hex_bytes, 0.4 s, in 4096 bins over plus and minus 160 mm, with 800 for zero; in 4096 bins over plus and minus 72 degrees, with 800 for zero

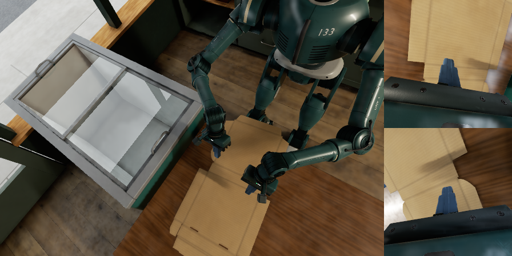R -80 902 308, -5 92 -38, -76 21 62, 0. L 32 901 155, -37 90 -21, -83 -22 51, 0. Base. Camera 1800, -18 88 43, 98 20 0

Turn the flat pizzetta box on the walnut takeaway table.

76982DA868087FB7E6FFF6F26B3A4E80B8077E4FDF800800800
